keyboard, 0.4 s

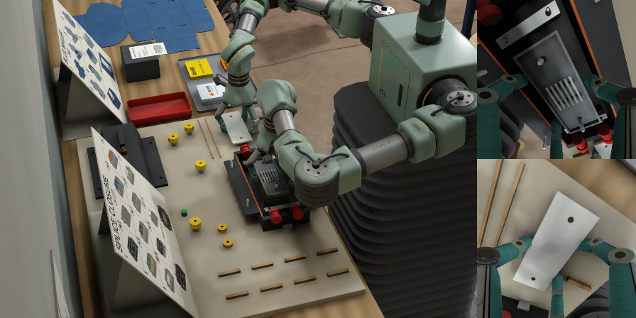R -27 1256 1725, 0 100 0, 96 0 26, 71, tips 0 -47 147, 35 22 146, -35 22 146. L 63 1215 1455, -1 100 -1, -96 -1 -28, 91, tips 0 53 147, 46 -27 147, -47 -27 147. Base. Camera 1291, -2 62 78, 100 2 0

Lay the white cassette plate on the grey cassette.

R> d8 r38 s23 x15 index 1 0 0 middle -1 0 0 L> a1 r25 s1 x1
